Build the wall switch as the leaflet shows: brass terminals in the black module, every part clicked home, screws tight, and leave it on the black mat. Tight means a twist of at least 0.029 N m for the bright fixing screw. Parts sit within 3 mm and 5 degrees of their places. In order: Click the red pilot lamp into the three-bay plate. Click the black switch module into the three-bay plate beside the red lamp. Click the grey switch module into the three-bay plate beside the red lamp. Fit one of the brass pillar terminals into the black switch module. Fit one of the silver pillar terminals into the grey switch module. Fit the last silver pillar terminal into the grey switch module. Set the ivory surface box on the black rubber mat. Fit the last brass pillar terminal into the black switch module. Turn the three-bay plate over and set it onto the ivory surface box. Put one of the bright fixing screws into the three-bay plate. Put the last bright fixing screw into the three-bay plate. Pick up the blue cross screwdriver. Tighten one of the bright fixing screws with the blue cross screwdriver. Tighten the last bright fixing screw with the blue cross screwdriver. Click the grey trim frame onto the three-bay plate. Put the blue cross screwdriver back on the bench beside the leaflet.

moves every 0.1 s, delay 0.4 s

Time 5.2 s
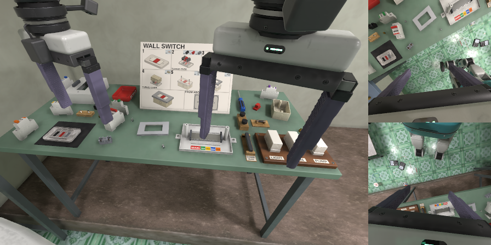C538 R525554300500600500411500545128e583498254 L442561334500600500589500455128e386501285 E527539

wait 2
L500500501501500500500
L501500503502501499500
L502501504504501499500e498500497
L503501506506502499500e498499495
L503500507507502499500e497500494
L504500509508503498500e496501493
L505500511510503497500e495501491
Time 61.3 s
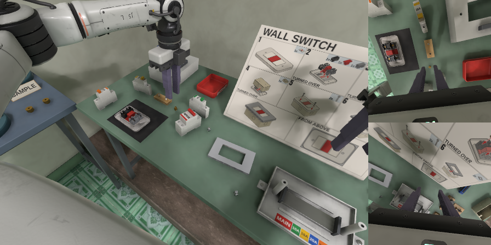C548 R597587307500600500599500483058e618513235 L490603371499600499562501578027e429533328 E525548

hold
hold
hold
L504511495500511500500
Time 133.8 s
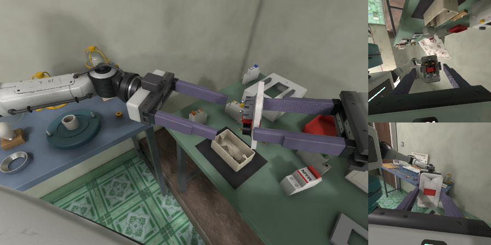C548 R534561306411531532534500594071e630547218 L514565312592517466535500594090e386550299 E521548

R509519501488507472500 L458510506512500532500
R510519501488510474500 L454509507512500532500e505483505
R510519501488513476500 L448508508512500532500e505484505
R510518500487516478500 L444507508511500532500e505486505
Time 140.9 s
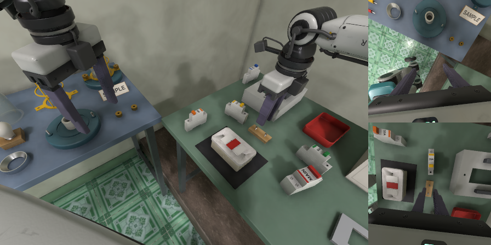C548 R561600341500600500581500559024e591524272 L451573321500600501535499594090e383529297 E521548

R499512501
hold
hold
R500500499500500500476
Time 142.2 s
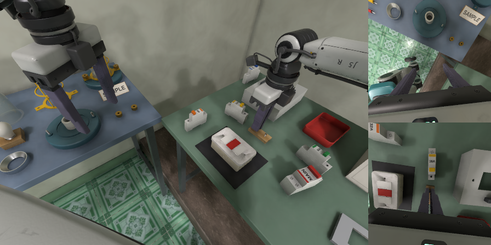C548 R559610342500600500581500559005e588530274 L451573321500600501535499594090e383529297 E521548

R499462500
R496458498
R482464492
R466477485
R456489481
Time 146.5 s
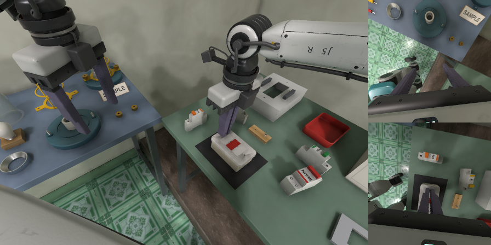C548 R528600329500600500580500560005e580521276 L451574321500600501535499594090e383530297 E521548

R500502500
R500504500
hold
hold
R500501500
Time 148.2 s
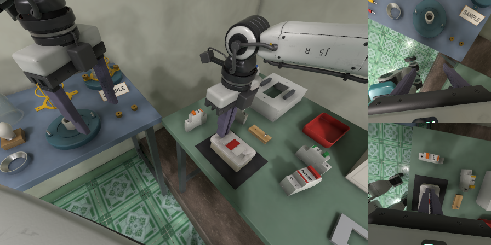C548 R528600329500600500580500560005e580521276 L451573321500600501535499594090e383530297 E521548

hold
R502502501
R502502501
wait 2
R502501501
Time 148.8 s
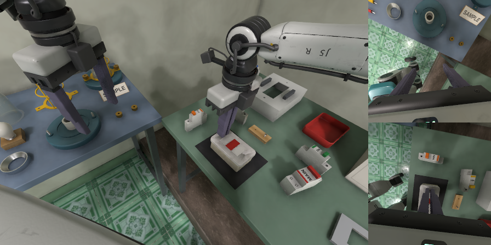C548 R528600329500600500580500560005e580521276 L451574321501600501535499594090e383530297 E521548

R502499500
R501499499
R499499498
R499500498
hold
R500501501
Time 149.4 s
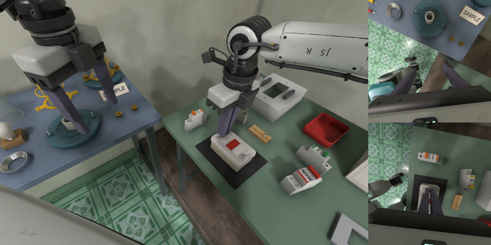C548 R529600329500600500580500560005e581521276 L451574321500600501535499594090e383530297 E521548

hold
R500501501
R500502500
hold
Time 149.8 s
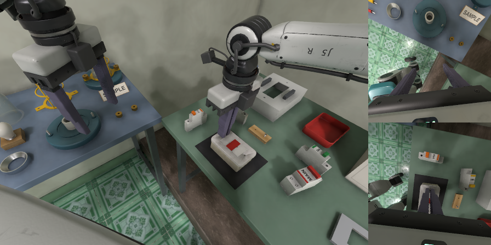C548 R528600329500600500580500560005e581521276 L451573321500600501535499594090e383530297 E521548

hold
R499500500
R499500499
hold
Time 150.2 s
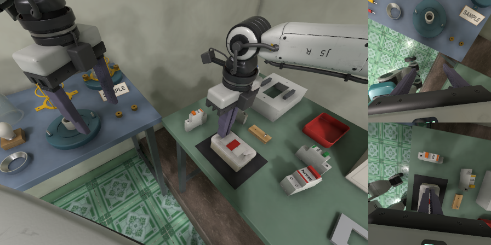C548 R528601329500600500580500560005e581521276 L451574321500600501535499594090e383530297 E521548

R499500499
hold
hold
hold
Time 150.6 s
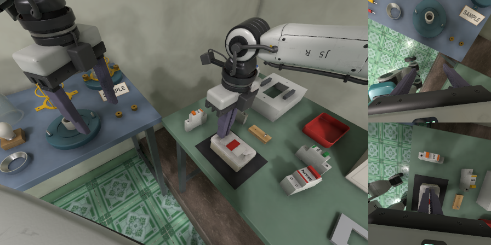C548 R528601329500600500580500560005e581521276 L451574321500600501535499594090e383530297 E521548

R500503500
R500506500
hold
hold
hold
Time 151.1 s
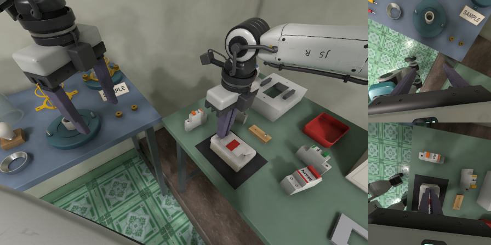C548 R528601329500600500580500560005e580521276 L451574321500600501535499594090e383530297 E521548

R500500500500500500512
hold
hold
hold
hold
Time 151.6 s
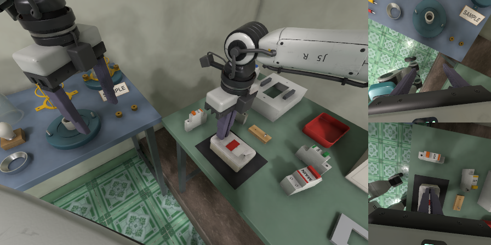C548 R528603329500600501580499560005e580522276 L451574321500600501535499594090e383530297 E521548

hold
R501485500500500500507
R506470500
R524467503
R543475505
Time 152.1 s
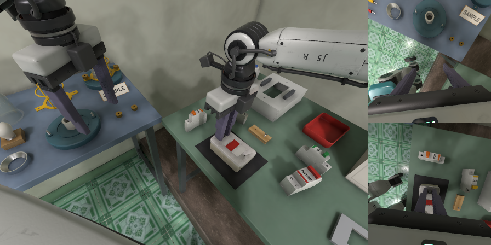C548 R528602329500600500580500560017e580522276 L451574321500600501535499594090e383530297 E521548

R556486507499501500500
R560497507
R558508506
R551516506
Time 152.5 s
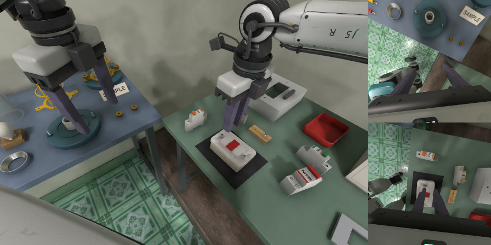C548 R541589330500600501580500560024e587516273 L451574321501600501535499594090e383530297 E521548

R532525504500501500500
R513528502
R502519500
R500506500
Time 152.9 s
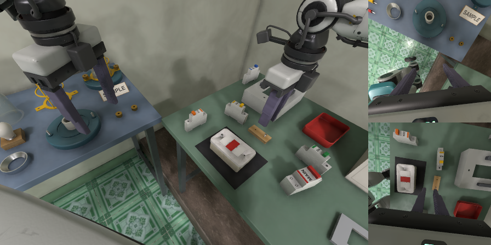C548 R562592333500600500580500560024e598520267 L451573321501600501535499594090e383530297 E521548

hold
hold
hold
hold
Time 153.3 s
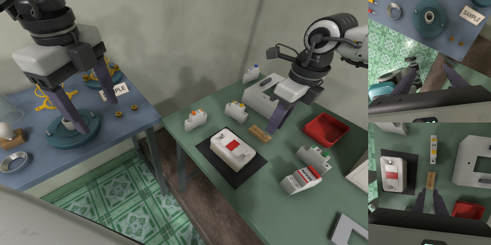C548 R566600333500600500581500559024e600524267 L451574321500600501535499594090e383530297 E521548

hold
R497511503
R495522506
R496524506
R498519503e495505504
R499511501e498501501
Re500501500
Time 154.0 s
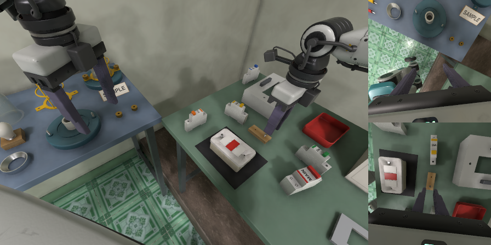C548 R565605334500600500581500559024e598526268 L451574321500600501535499594090e383530297 E521548

hold
R501500500500500500476
hold
R500500500
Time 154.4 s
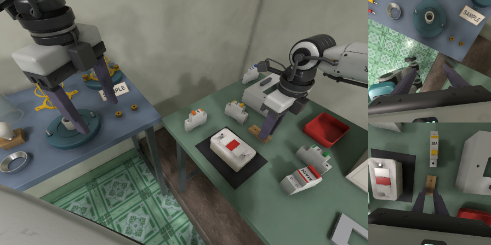C548 R564610335500600500581500559024e597528269 L451573321500600501535499594090e383529297 E521548

hold
hold
hold
hold
hold
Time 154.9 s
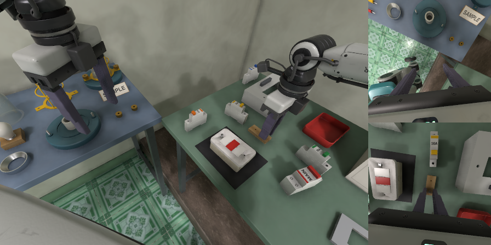C548 R564610335500600500581500559006e597528269 L451573321500600501535499594090e383530297 E521548

R500488500
R500474500
R500462499
R497457497
R486464486
R474476474500499500500
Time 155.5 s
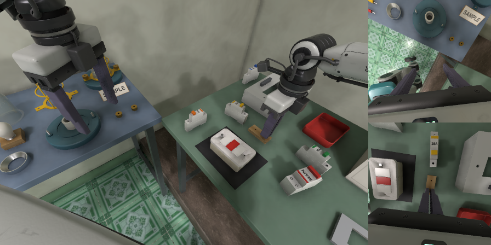C548 R564607335500600500581500559005e597525269 L451573321500600501535499594090e383529297 E521548

R466489467
R463497465
R465503466
R469506470499499500500e496493500
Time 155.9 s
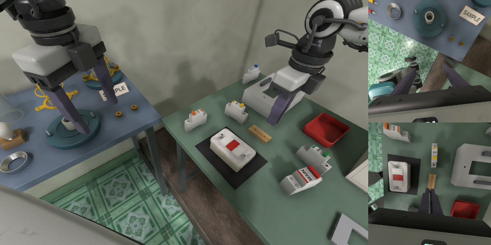C548 R558590329500600501580499559005e599517266 L451573321500600501535499594090e383530297 E521548

R480514480
R490519491
R497514497
hold
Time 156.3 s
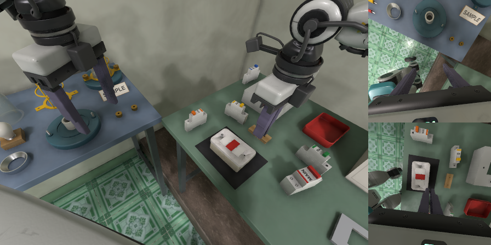C548 R545590316500600501580499560005e598513265 L451573321500600501535499594090e383530297 E521548

hold
R500500501
hold
hold
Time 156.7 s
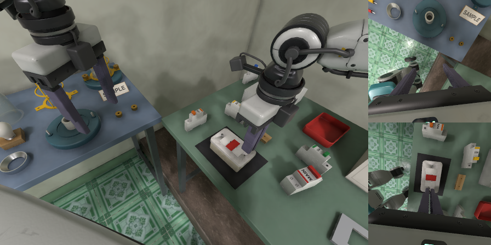C548 R541595312500600500580500560005e598515265 L451573321500600501535499594090e383529297 E521548

hold
hold
R500505500500498500500
R500510500500497500500
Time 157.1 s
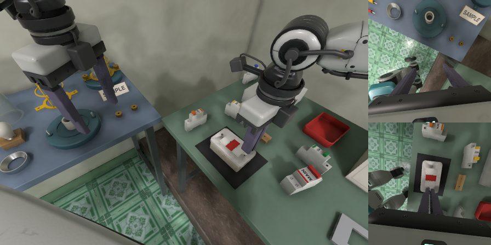C548 R541595312500600500580500560005e598515266 L451573321500600501535499594090e383529297 E521548

R500510500500497500500
R500508500
hold
hold
hold
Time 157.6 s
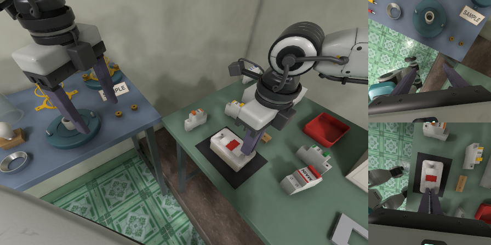C548 R541598312501600500578500563005e598517266 L451573321500600501535499594090e383529297 E521548

R500502500
R500504500
hold
hold
R500501500
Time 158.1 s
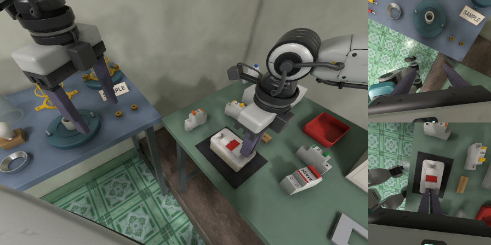C548 R541600312500600500577500563005e598517266 L451573321500600501535499594090e383529297 E521548

R500499500
R499499501
hold
hold
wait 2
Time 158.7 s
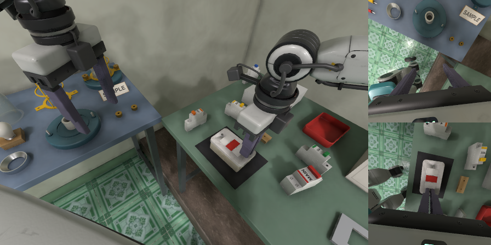C548 R541600313500600500577500563005e598517266 L451573321500600501535499594090e383529297 E521548

R501501500
hold
R501502500
R500502500
hold
R499500499
hold
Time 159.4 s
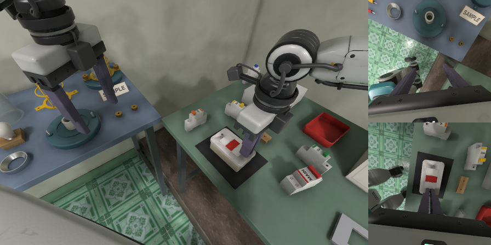C548 R541600313500600500577500563005e598518266 L451573321500600501535499594090e383529297 E521548

R499500499
R499500499
hold
hold
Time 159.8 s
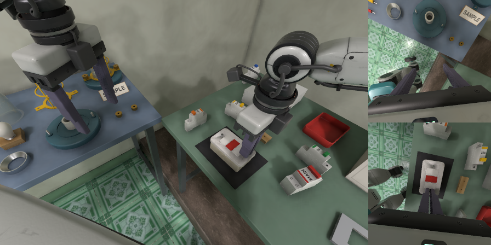C548 R541601312500600500577500563005e598518266 L451573321500600501535499594090e383529297 E521548

R499503500
R499506500
R500505500
hold
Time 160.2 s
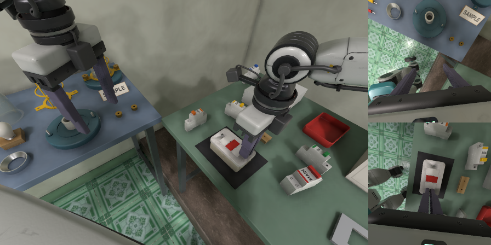C548 R540601312500600500577500563005e598518266 L451573321500600501535499594090e383529297 E521548

hold
hold
hold
R501501500
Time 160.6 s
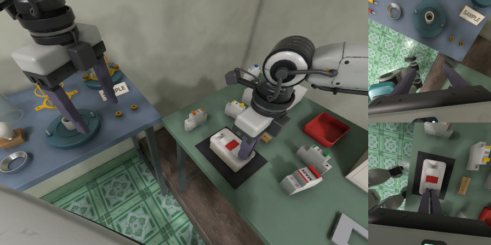C548 R540602312500600500577500563005e598519267 L451573321501600501535499594090e383529297 E521548

hold
hold
R501501501500500500512
hold
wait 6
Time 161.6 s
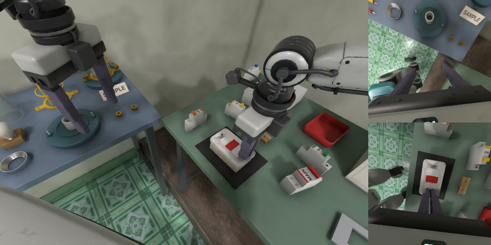C548 R541602312500600500577500563017e598519267 L451573321500600501535499594090e383529297 E521548

hold
hold
R499500499
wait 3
R500486500
R500473500
R500468500
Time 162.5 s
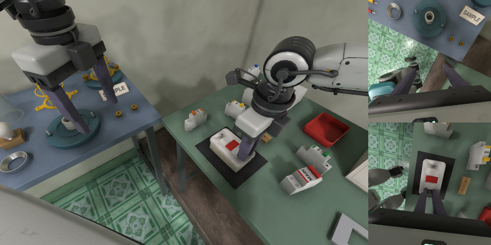C548 R540602312500600500577500563017e598519267 L451573321500600501535499594090e383529297 E521548

R500472500
R500483501
hold
hold
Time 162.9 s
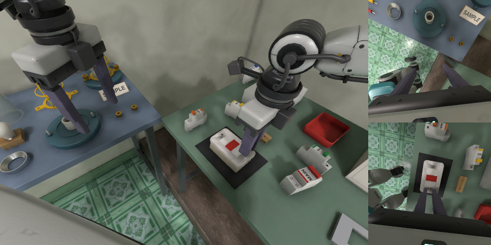C548 R540592312500600500577500563017e598515265 L451573321500600501535499594090e383529297 E521548

hold
B500500502
B500500509
B500500519
B500500529
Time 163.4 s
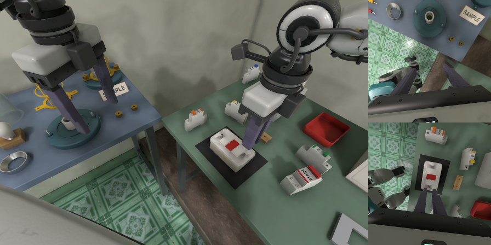C548 R540589312500600500577500563017e598513265 L451573321500600501535499594090e383529297 E521548

R499500500 B500500538
L499500500 B500500547
R499500500 B500500555
B500500561
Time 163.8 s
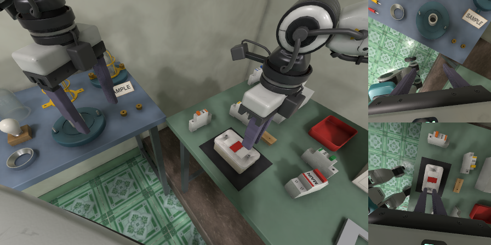C548 R540589312500600500577500563017e598513265 L451573321500600501535499594090e383529297 E521548

B500500567
B500500572
R499500500 B500500576
L499500499 B500500579
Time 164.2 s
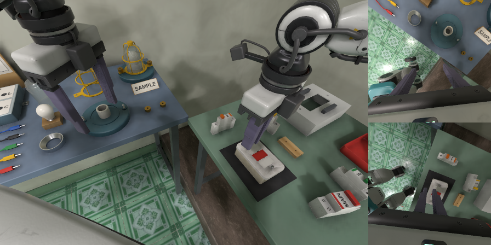C548 R540589312500600500577500563017e599513262 L451573321501600501535499594090e385529300 E521548

B500500580
B500500579
B500500578
B500500576
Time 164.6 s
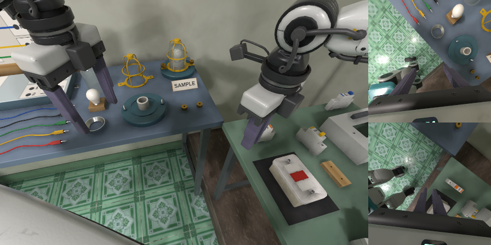C548 R540589312500600500577500563017e597513265 L450573321501600501535499594090e383530297 E521548

B500500572
B500500566
B500500560
R501500500 L501500500 B500500553
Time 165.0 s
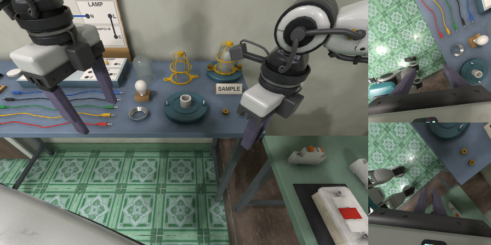C548 R540589312500600500577500563017e597513265 L450573320501600501535499594090e383530296 E521548

B500500546
B500500537
B500500528
L501500501 B500500518
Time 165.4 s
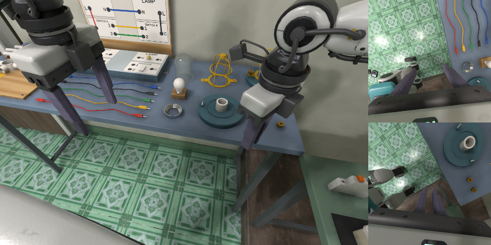C548 R540589312500600500577500563017e597513265 L451573320501600501535499594090e383530297 E521548

R501500499
B496500497
R501500500 B488500488
L500499499500500501500 B478500478
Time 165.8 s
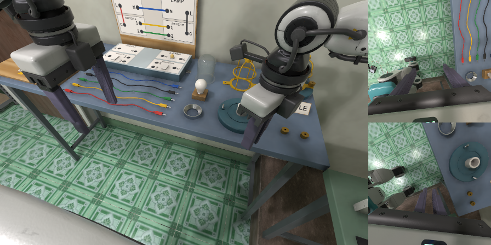C548 R540589312500600500577500563017e598513265 L451573321501600501535499594090e383530297 E521548

B468501468
R501499499 L501499499500500500500 B460502459
B452502452
B446503445
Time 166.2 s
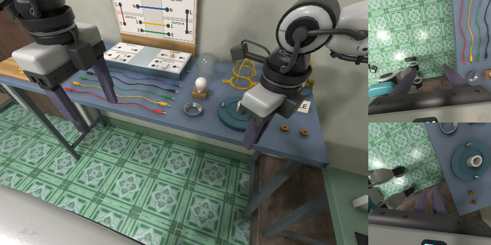C548 R540589312500600500577500563017e598513264 L451573321500600500535500594090e383529297 E521548

B440503439
L500500500 B436504435
R500500499 B434504432
L500500500 B433504431
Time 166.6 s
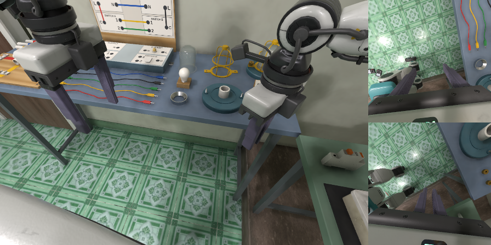C548 R540589312500600500577500563017e598513270 L451573321500600500535500594090e383529298 E521548

B433504432
B435504434
B438504436
B443504441
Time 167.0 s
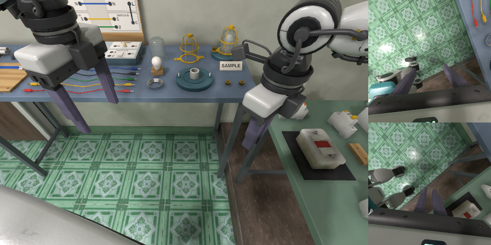C548 R541589312500600500577500563017e598513265 L451573321500600500535500594090e384529298 E521548

B449503448
B456502455
B464501463
R500500501 B473501472
